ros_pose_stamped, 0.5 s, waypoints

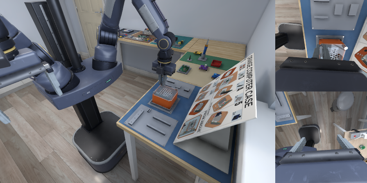R 362 -300 273, 0 0 -100, 0 -100 0, 110. L 454 210 84, 0 0 -100, 100 0 0, 10. Base. Camera 716 -311 484, -50 60 -62, 78 62 -4
right_pose: {position: {x: 0.3622, y: -0.3000, z: 0.2731}, orientation: {x: -1.000, y: 0.000, z: 0.001, w: 0.001}}
right_gripper: {position: 0.1100}
left_pose: {position: {x: 0.4537, y: 0.2102, z: 0.0835}, orientation: {x: -0.706, y: -0.708, z: -0.001, w: 0.002}}
left_gripper: {position: 0.0100}
base: {forward: 0.0000, left: 0.0000, turn_left: 0.000}

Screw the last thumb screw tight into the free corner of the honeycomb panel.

right_pose: {position: {x: 0.3625, y: -0.2997, z: 0.2732}, orientation: {x: -1.000, y: 0.000, z: 0.000, w: 0.000}}
left_pose: {position: {x: 0.4541, y: 0.2108, z: 0.0829}, orientation: {x: -0.982, y: -0.189, z: 0.002, w: 0.000}}
left_gripper: {position: 0.0004}
